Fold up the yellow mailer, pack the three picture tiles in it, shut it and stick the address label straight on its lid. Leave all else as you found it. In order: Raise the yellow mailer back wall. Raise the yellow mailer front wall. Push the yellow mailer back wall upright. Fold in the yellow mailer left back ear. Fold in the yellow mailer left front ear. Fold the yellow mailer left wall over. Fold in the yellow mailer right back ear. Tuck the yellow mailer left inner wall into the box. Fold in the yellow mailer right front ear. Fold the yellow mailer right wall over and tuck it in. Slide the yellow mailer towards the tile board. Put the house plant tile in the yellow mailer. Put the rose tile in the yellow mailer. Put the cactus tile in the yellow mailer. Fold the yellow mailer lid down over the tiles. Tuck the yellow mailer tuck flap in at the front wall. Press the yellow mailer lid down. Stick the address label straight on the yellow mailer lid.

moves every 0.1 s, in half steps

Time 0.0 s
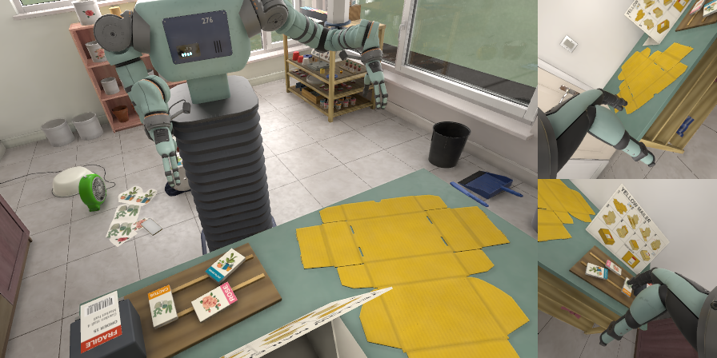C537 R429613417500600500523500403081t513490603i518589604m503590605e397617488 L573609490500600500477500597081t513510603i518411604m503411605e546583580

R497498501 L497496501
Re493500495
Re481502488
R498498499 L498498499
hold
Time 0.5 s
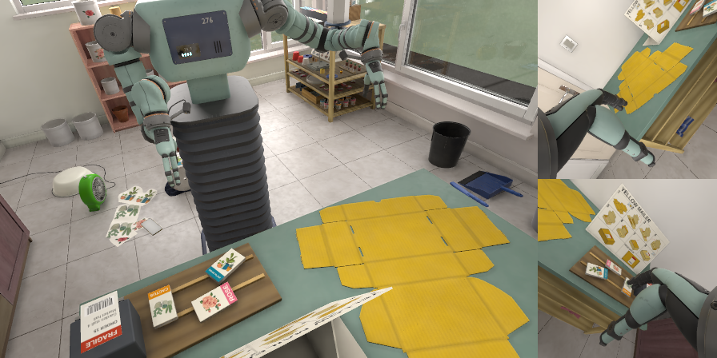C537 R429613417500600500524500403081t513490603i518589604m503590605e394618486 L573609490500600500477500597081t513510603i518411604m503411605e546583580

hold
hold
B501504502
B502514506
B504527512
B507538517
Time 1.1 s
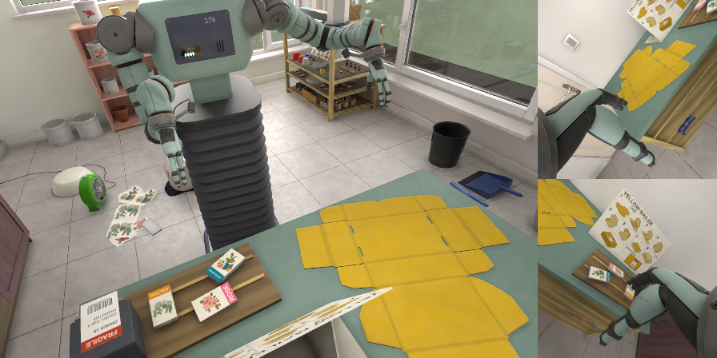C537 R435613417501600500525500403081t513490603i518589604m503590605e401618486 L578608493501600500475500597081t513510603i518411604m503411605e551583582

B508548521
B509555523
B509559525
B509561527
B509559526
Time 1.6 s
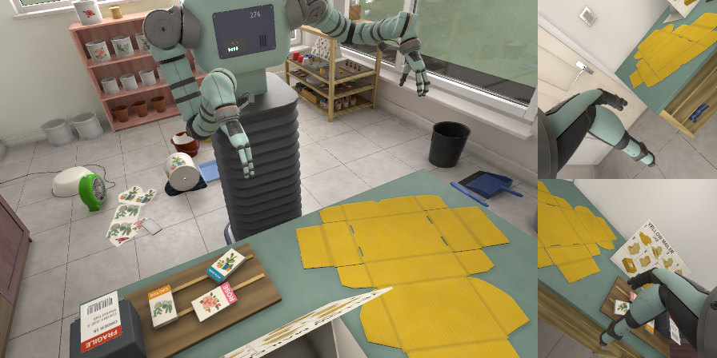C537 R474613420500600500533500406081t513490603i518589604m503590605e436618486 L609610507500600500467500594081t513510603i518411604m503411605e576583596

B509554524
B508548521
B506539517
B504528512
B503515507
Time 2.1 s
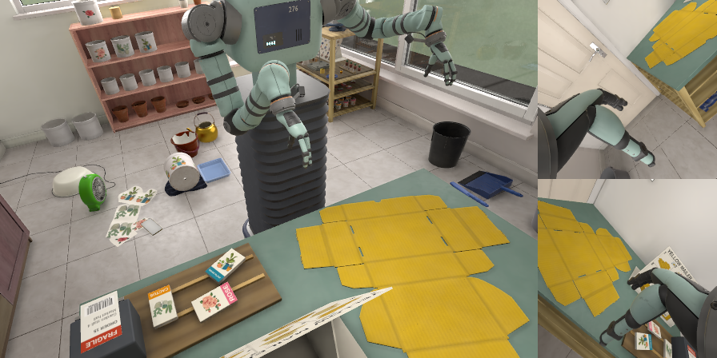C537 R509613426499600500541500409081t513490603i518589604m503590605e463618488 L638610524499600500459500591081t513510603i518411604m503411605e595583608

hold
hold
hold
hold
hold
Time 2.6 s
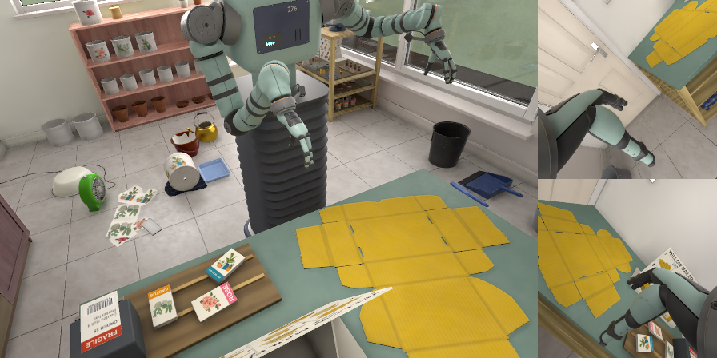C537 R510613426500600500541500409081t513490603i518589604m503590605e464618488 L638609525500600500459500591081t513510603i518411604m503411605e595583608

hold
hold
hold
hold
hold
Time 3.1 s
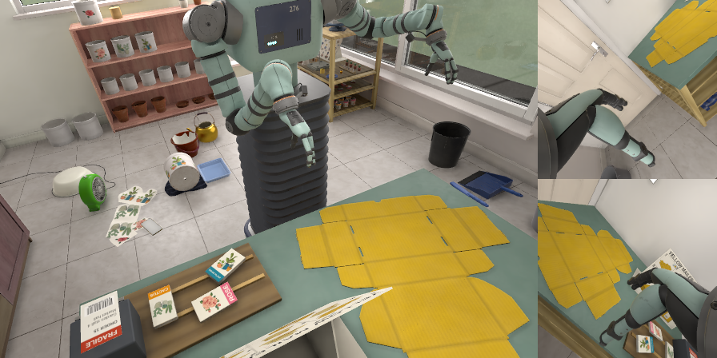C537 R511613427500600500541500409081t513490603i518589604m503590605e464618488 L639609526500600500459500591081t513510603i518411604m503411605e595583609

R500496500
R509492496498498499500e491498480
R520486487498492496500e473492450
R527480477499490494500e458482417
R526476469500490496500e444466391
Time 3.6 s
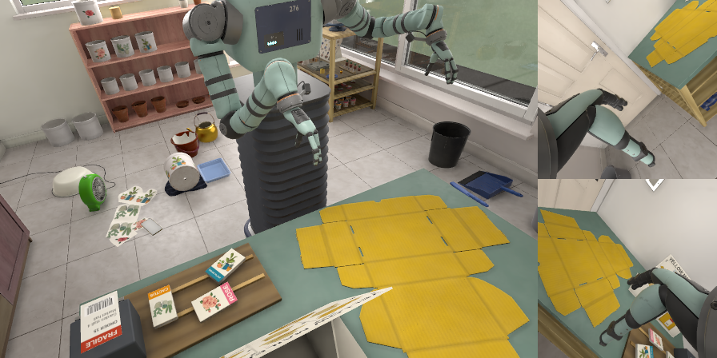C537 R516611424502600499545498411081t513490603i518589604m503590605e459616478 L639609526500600500459500591081t513510603i518411604m503411605e595583608

R515476462504494500500e436444374
R497474456510502504500e432424372
R479472451511510505500e434410384
R465470451512516508500e439408407
R460472458510518506500e450418430
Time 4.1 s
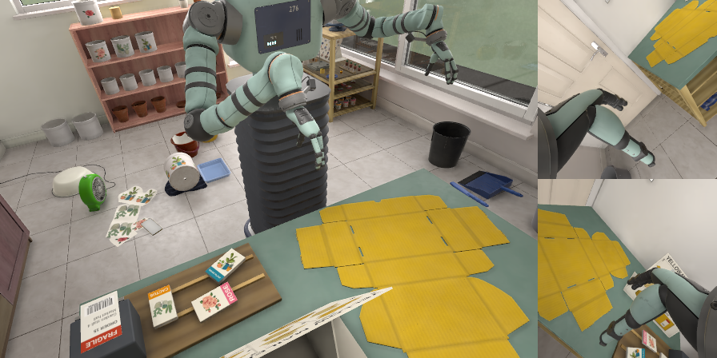C537 R515605413498600505543505410081t513490603i518589604m503590605e442595446 L639609526500600500459500591081t513510603i518411604m503411605e595583608

R469476471508516503500e465442459
R482486487e483472482
R492492497500502500500
hold
hold
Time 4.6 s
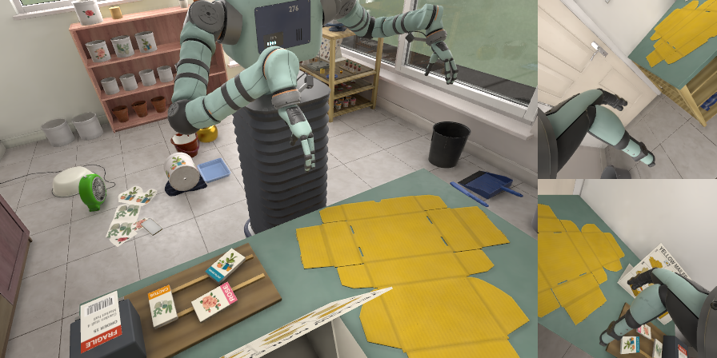C537 R510601408496599510534510407081t513490603i518589604m503590605e437587441 L639609526500600500459500591081t513510603i518411604m503411605e595583608

hold
hold
hold
R494496501
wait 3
R497500501 L497500501
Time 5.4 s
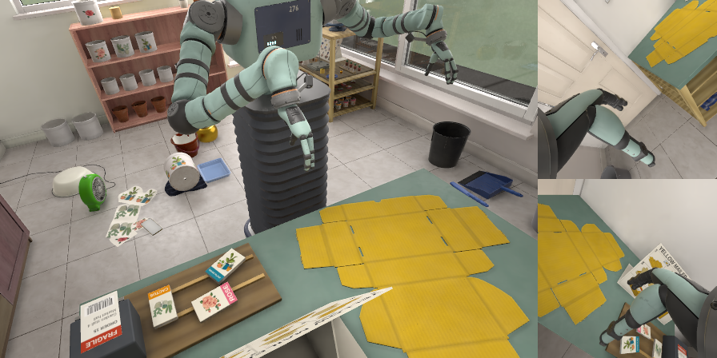C537 R509601408496599510534510407081t513490603i518589604m503590605e437587441 L639609526500600500459500591081t513510603i518411604m503411605e595583608

R497508501e492496490 L497508501e508488510
R499520502e487500483 L497518501e513482517
R497532501e488512481 L497530501e512494515
R498540499e487520483 L499538502e508506510
R498548499503500499500e489524484 L499548502500500500500e505514508
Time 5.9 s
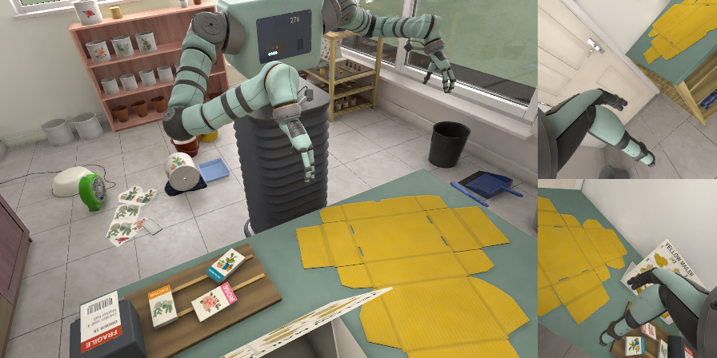C537 R510611408496599510534511407081t513490603i518589604m503590605e434590437 L639619526500600500459500591081t513510603i518411604m503411605e597582611

R497548501e490526486 L497548501e504516505
R497538501500500500500e492526486 L497538501e503518502
R497532501e495526485 L497532501500500500500e503520502
R499536502e494526484 L497536501e502522501
R499538502e494526484 L499538502e500524500
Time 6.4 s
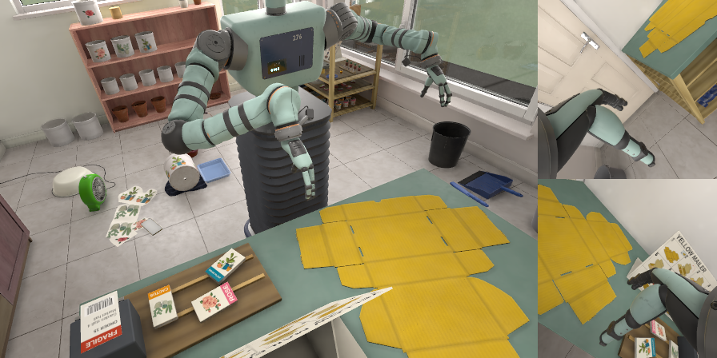C537 R510623408496599510534511407081t513490603i518589604m503590605e432597433 L639631525499600501459499591081t513510603i518411604m503411605e598587612

R497536501e495526485 L499534502e500522500
R497536501e495528485 L497534501e500522500
R497536501e496528483 L497536501500500500500e500524500
R496538502e495528482 L497536501e499524497
R497538501e496526481 L497538501e499524497
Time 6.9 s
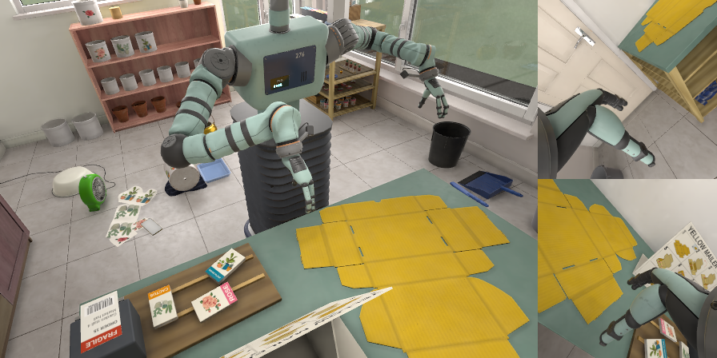C537 R509635408496599510534511407081t513490603i518589604m503590605e430605429 L639642525499600501459499591081t513510603i518411604m503411605e598594612

R497538501e496526481 L498540503e497524498
R499538502e496524481 L499538502e497526498
R499534502e498522480 L497534501e498522496
R498532503e497518479 L497532501e498520496
R497528501e498514477 L498530503e497518498
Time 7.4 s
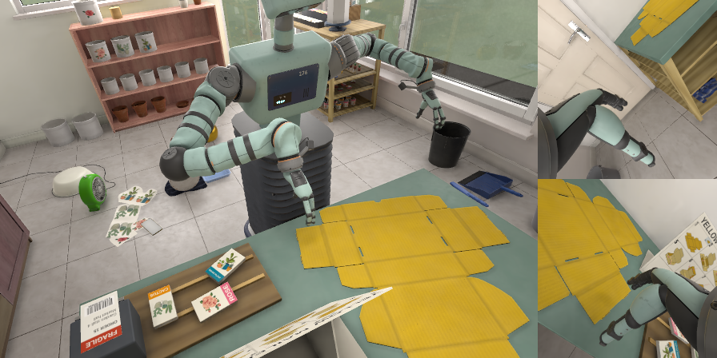C537 R509646408496599510534511407081t513490603i518589604m503590605e429611423 L639653525499600501459499591081t513510603i518411604m503411605e597600611

R497520501e498508477 L499522502498500499500e495512497
Re496494483 L497510501e498500499
R498498503 Le503490499
R498496503498500499500 L498496503
hold
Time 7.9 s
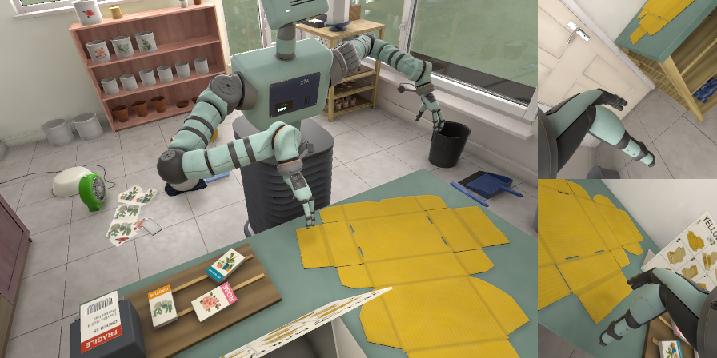C537 R509647408497599509534510407081t513490603i518589604m503590605e428611420 L639655526500600500459500591081t513510603i518411604m503411605e596600611

hold
hold
E496493
E485471
E470442
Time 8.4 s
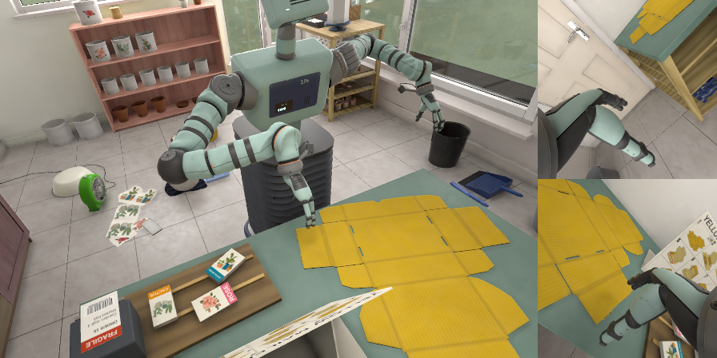C537 R509647408497599510534510407081t513490603i518589604m503590605e429611420 L639655526500600500459500591081t513510603i518411604m503411605e596600611

E460421
R497498501 E459420
E470441
hold
hold
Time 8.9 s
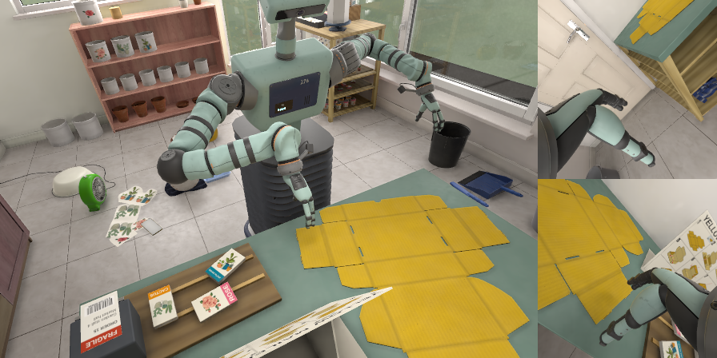C537 R509647408496599510534510407081t513490603i518589604m503590605e428611420 L639655526500600500459500591081t513510603i518411604m503411605e596600611

hold
hold
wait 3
Le493528502
Le488556498
Le488568493
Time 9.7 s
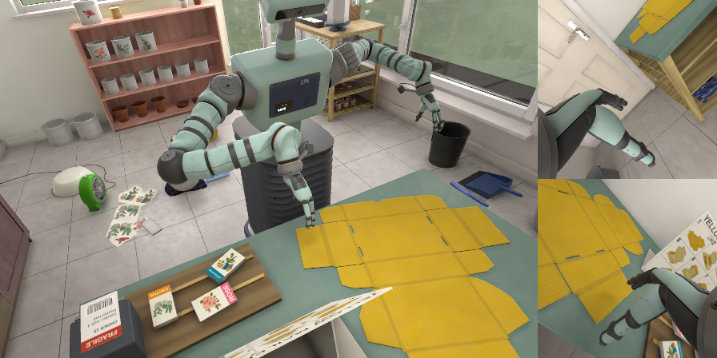C537 R509647408496599510534510407081t513490603i518589604m503590605e428611420 L639655526500600500459500591081t513510603i518411604m503411605e595606611

R501500498 L498496495e493568485
R512512475 L493492457500504500500e530540471
R523522451 L488486419502506501500e573504453
R529530440 L488486401502508501500e589490439
R530530438500500500500 L489486400502508501500
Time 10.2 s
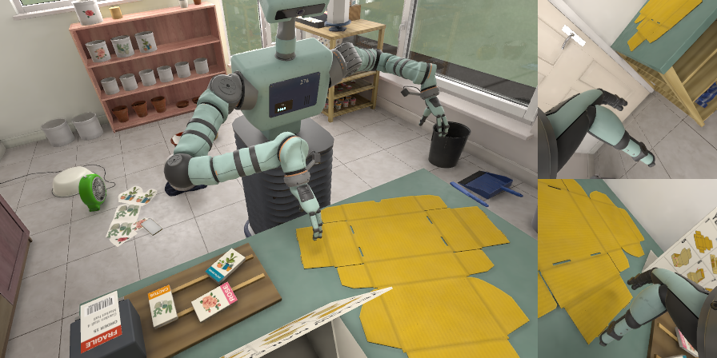C537 R514652399496599510534511407081t513490603i518589604m503590605e433615420 L637654511499600501462498593081t513510603i518411604m503411605e606614601

R529530440 L486484401502508501500
R525526445 L486484401500508500500
R513516466 L484484400500508500500
L484484400502508501500e568458399
L484482400500508500500
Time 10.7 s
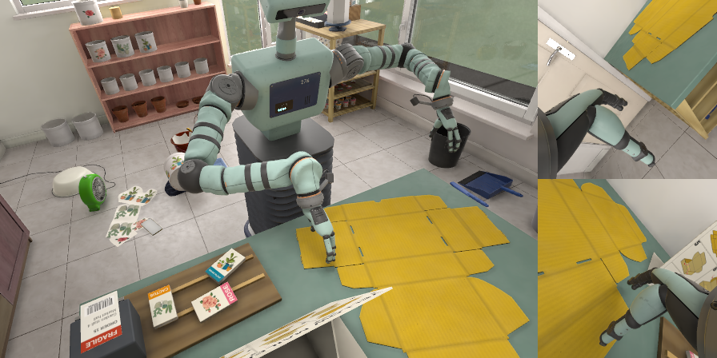C537 R520658388496599510534511407081t513490603i518589604m503590605e439619419 L634651482499600505470495595081t513510603i518411604m503411605e628604577

L488482401500508500500e545474397
L490482402500508500500e533512395
R499498502 L488484401499508502500
L485486398499508502500
L485486398502510501500
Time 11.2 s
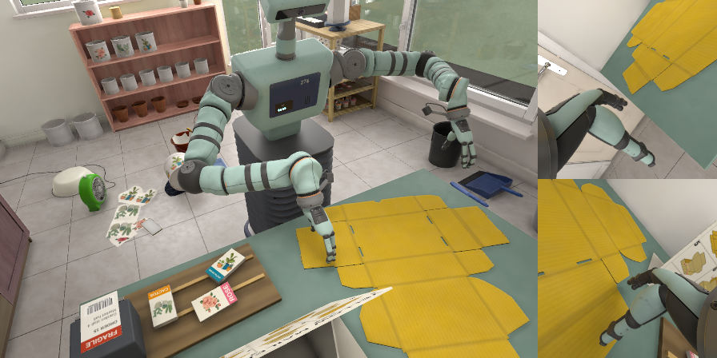C537 R520658388496599510534511407081t513490603i518589604m503590605e440619419 L632647455499600506476494597081t513510603i518411604m503411605e637607548

L482492399502510501500
L481500403500508500500
R497496501 L484508406500508500500
L485516409500508500500
L485520409500508500500
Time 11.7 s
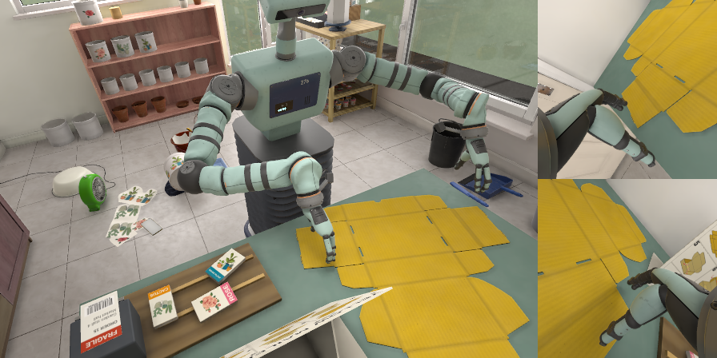C537 R520658388496599510534511407081t513490603i518589604m503590605e439619419 L629647431499600509483491598081t513510603i518411604m503411605e633615520

L485524409500508500500
L484526411500508500500
L484526411500508500500
L484524411500508500500
L486524418500506500500
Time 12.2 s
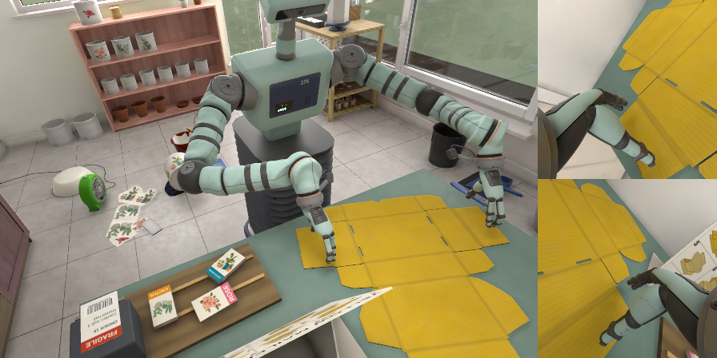C537 R520658388496599510534511407081t513490603i518589604m503590605e439619419 L626655403499599511491489599081t513510603i518411604m503411605e620617494

L489514451498504499500
L492504486
hold
hold
hold
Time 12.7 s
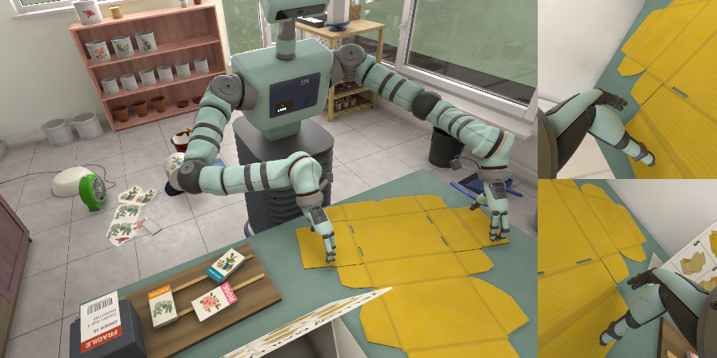C537 R520658388496599510534511407081t513490603i518589604m503590605e439619419 L624657397499599510492490599081t513510603i518411604m503411605e615616488

hold
R500498500
L496496505
R501496503
hold
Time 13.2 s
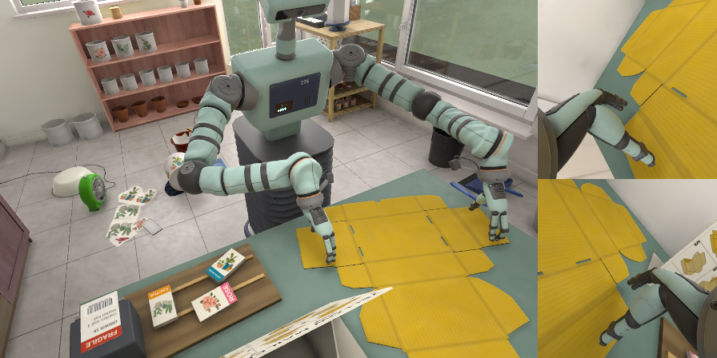C537 R520658388496599510534511407081t513490603i518589604m503590605e440619419 L624657397499599510492490599081t513510603i518411604m503411605e615616488

hold
hold
R499514502 L499512502
R499530502 L501530503
R499532502 L501534503
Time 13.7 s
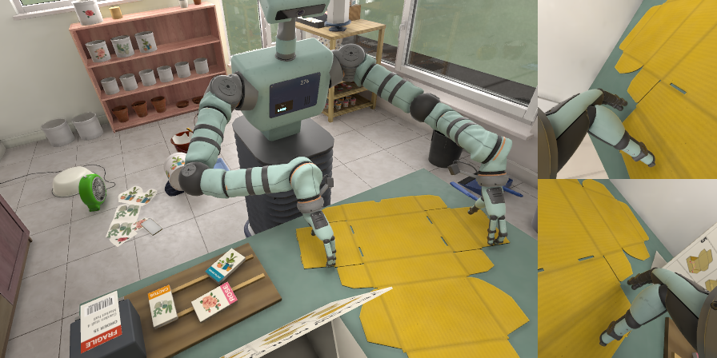C537 R520662388496599510534511407081t513490603i518589604m503590605e440621420 L625662397499599510492490599081t513510603i518411604m503411605e614618488

R499526502 L499528502
R499520504500498500500 L499522502
R499514504 L499514504
R499506502 L499506504
hold
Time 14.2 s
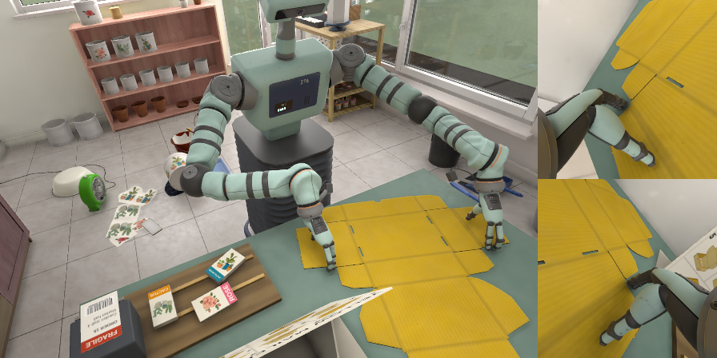C537 R520666388496600509535510407081t513490603i518589604m503590605e440624421 L625666397500600510492490599081t513510603i518411604m503410605e613620488

hold
R496502505 L493500512
R489500511502498501500 L488498525502498501500
R485498516502496501500 L487498536m501503501
R480498518502494501500m499497501 L481498544502498501500
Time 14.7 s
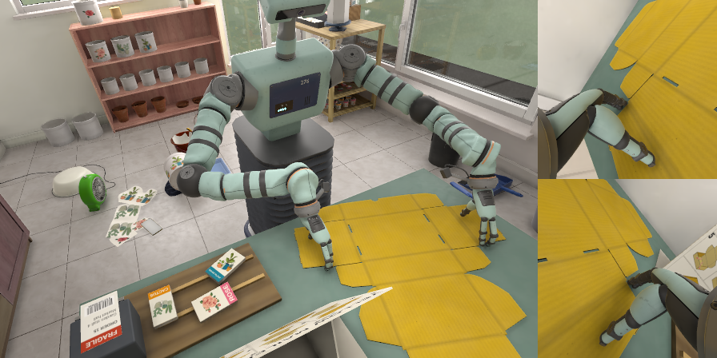C537 R518666390496600509537509408081t513490603i518589604m504592604e437624422 L622666402499600509491491599081t513510603i518411604m503408605e617622493

R477498521502494501500m499496502 L475498555502496501500m501504501
R476498525502492501500 L473498560502496501500m500504501
R476500525504492501500m500496501 L470498562502496501500
R474500524504492501500m500495501 L468498563502496501500m500503501
R473500522502490501500 L468498563504496501500
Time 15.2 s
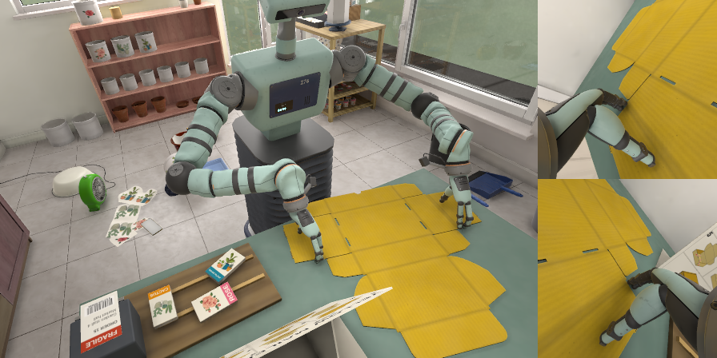C537 R511666396495600509544510411081t513490603i518589604m503591605e429623424 L615666418500600509487491599081t513510603i518411604m503411605e624626508

R471500519502490501500m500495501 L466498562504496501500
R472500517502492501500 L464500561502496501500
R474500518502492501500 L464500561502496501500
R474500518502490501500m500496500 L467500560504496501500
R476500519502490501500 L466500558503496503500
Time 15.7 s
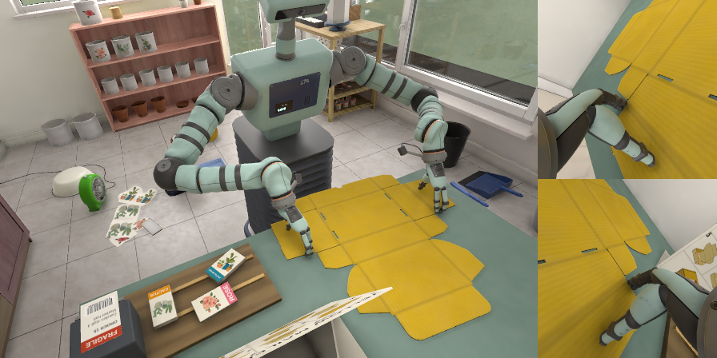C537 R505666400495600508552510415081t513490603i518589604m504589605e421621427 L606666432499600509484491598081t513510603i518411604m504411606e628627521

R478500518502492501500 L467500554501496503500m500502500
R479500516502494501500m500498500 L470500551502496501500
R482500514502494501500m500499501 L475498544
R484500513502494501500 L477498538504496501500m500501500
R487500512502494501500m499499501 L480500531
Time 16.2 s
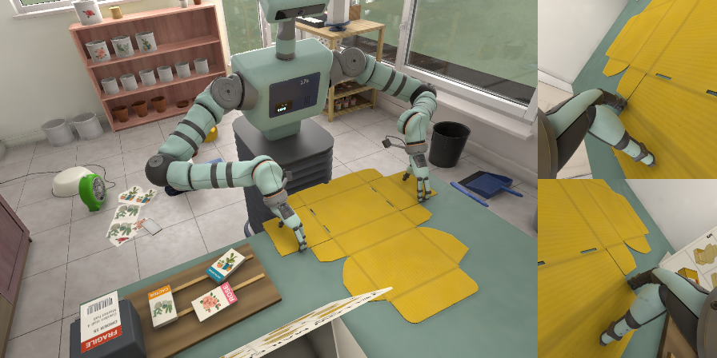C537 R500666403495600508557510419081t513490603i518590604m504589605e415619430 L599666445498600510480490597081t513510603i518410604m503411605e630627529

R488500508 L484500526
R493500506i500499500 L490498515
R497498503 L496496505m500501501
R496482500 L501482498i500501501
R496468499 L503468497500500500500
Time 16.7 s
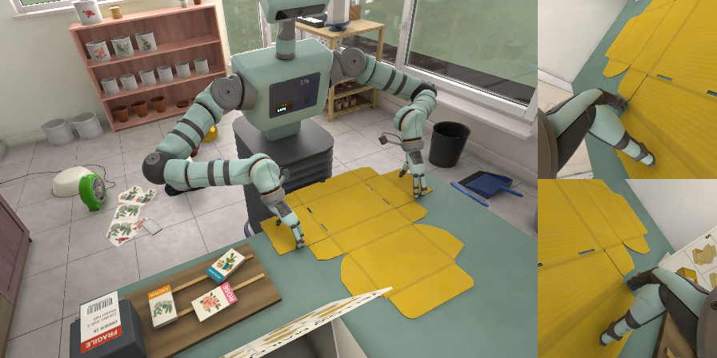C537 R499664404494599508558510420081t513490603i518588604m503588606e413618430 L597664448498599510479490597081t513510603i518412604m503411606e631626530

R496474499m501501500 L503474499m500499500
Ri500501500m501502499
Li500498499
L499496502
B499500500
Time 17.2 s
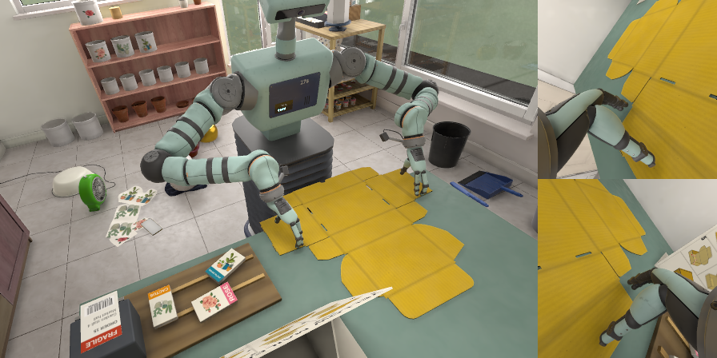C537 R498662404494599509558511419081t513489603i518590604m504589605e413615429 L597662448498599510479490597081t513511603i517414605m503410606e631624530

B491501499
B477501498
B468501498
B469501498
B481501499
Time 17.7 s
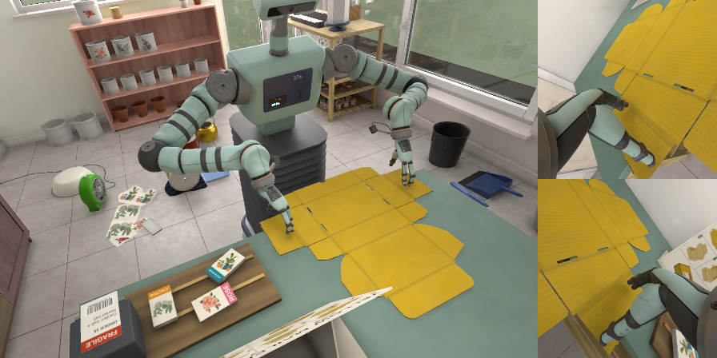C537 R493661416494600508558510419081t513489603i518590604m504590605e408615441 L592661459498600510480490598081t513511603i517415605m503410606e627624540

hold
hold
hold
hold
hold
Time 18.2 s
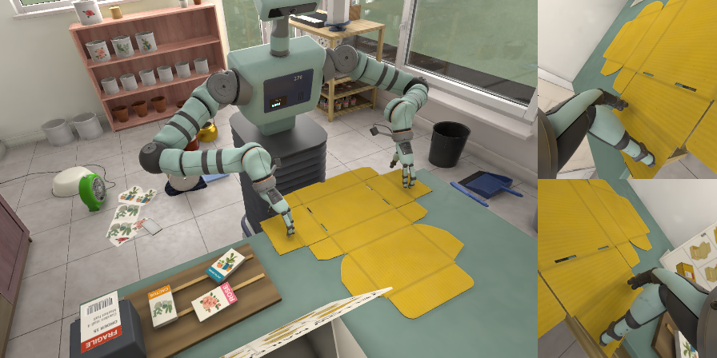C537 R493663415494599509558511419081t513489603i518590604m504590605e408616442 L592663458498599511480489597081t513511603i517415605m503410606e627624541

R497492509
hold
hold
hold
hold
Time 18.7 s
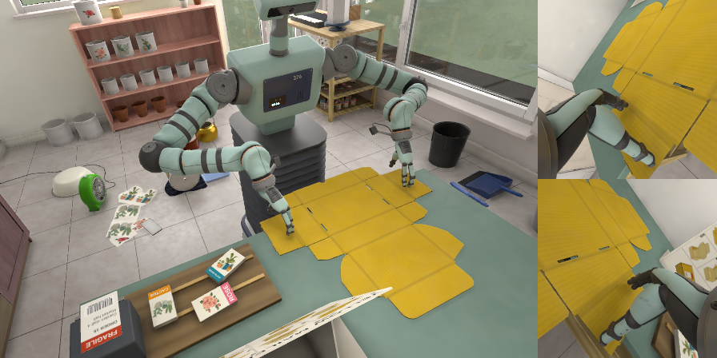C537 R493662416494599509558511419081t513489603i518590604m504590605e408616442 L592662459498599510480489597081t513511603i517415605m503410606e627624541

Lt506497501i500495498
Lt531478501i502486494m500492498
Lt548452489i504472484m500482496
Lt542431472i504469478m500470487
Lt510425460i503477481m500471483
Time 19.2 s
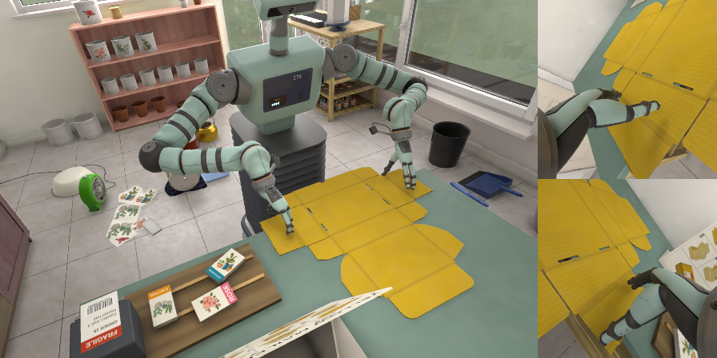C537 R493662416494599509558511419081t513489603i518590604m504590605e408616442 L592662459498599510480490597065t560469596i521391593m503392601e627624541

Lt487443466i502487487m500484489
Lt482469480i501495494m500492493
Lt489489494m500495496
Lt494498501
Rt506503501i500502499m500501500 Lt497499501m501498498
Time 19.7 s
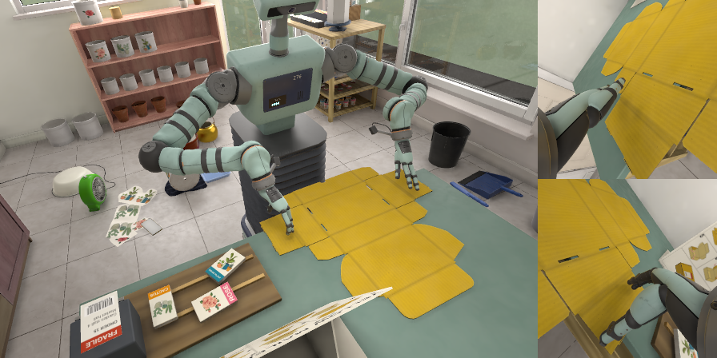C537 R493662416494599509558511419081t513490603i518590604m504590605e408615442 L592662459498599510480490597026t549414563i522380582m503371586e627624541

Rt531522501i501511495m500508499 Lm501499499
Rt548548489i503522486m500518496 Lm500498498
Rt542570472i504526480m500532486 Lm500498498
Rt510575460i503519484m500527486 Lm500499498
Rt487556467i502511489m500519486
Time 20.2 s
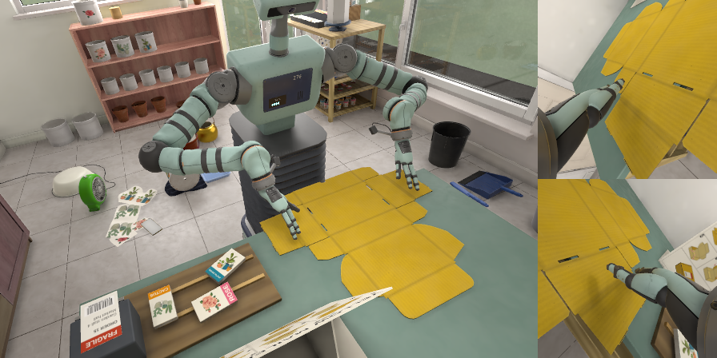C537 R493662416494599509558511419048t566556581i521614589m504620594e408616442 L592662459498599510480490597025t547413563i522380582m504370585e627624541

Rt485529481i501505495 Lm500501500
Rt488512493i501503497m500504495 Lm500501501
Rt493504499i500501499
R502486507500498500500i500501498 L508482496
R506470513499496497500 L522458491498502499500
